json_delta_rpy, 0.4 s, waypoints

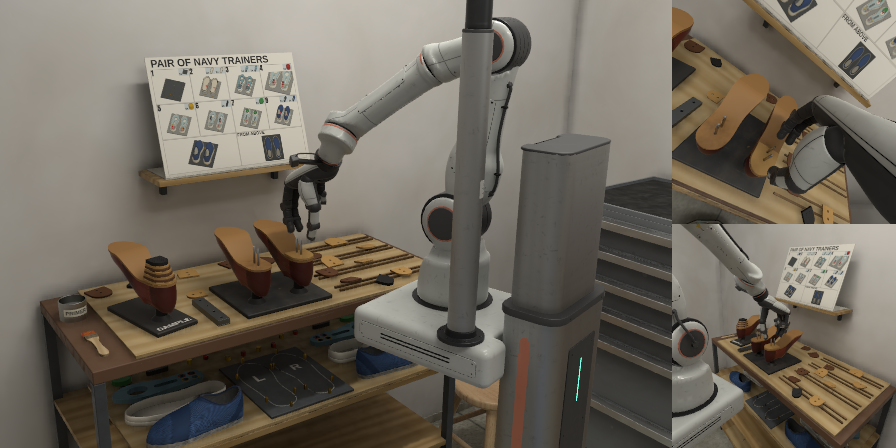R 486 21 187, 1 0 -100, 96 -27 1, 55, tips 21 28 176, 33 105 178, 9 104 178, -14 57 94, -30 55 85. Base. Camera -719 1252 717, 64 -72 -29, -75 -67 0

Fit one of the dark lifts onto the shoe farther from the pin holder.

{"arm": {"position": {"x": 13.0, "y": -34.4, "z": 15.1}, "rotation": {"roll": 0.0, "pitch": 0.3, "yaw": 1.7}, "thumb": {"thumb_x": -0.1, "thumb_y": 0.1, "thumb_z": 0.0}, "index": {"index_x": -0.1, "index_y": 0.7, "index_z": 0.1}, "middle": {"middle_x": 0.0, "middle_y": 0.2, "middle_z": 0.1}, "ring": {"ring_x": 0.0, "ring_y": 0.1, "ring_z": 0.1}, "little": {"little_x": 0.3, "little_y": 0.0, "little_z": 0.0}}}
